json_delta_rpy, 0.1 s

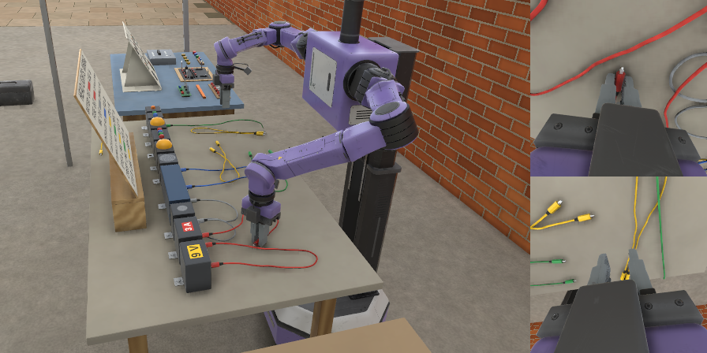R 380 -339 946, 1 1 -100, 2 -100 -1, 30. L 434 385 814, 0 0 -100, 64 -77 0, 13. Base. Camera 744 1380 1569, -27 -84 -47, -96 28 5

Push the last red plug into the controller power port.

{"left": {"grip": 0.00}}
